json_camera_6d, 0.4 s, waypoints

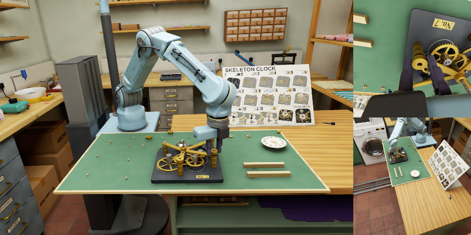R 133 104 760, 4 92 38, -94 17 -31, 24. Base. Camera 482, -5 -92 -38
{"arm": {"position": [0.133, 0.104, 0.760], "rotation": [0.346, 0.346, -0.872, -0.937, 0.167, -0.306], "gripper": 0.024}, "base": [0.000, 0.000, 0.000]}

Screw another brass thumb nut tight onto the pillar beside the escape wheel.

{"arm": {"position": [0.132, 0.111, 0.749], "rotation": [-0.570, 0.339, -0.748, -0.820, -0.186, 0.541], "gripper": 0.016}, "base": [0.000, 0.000, 0.000]}
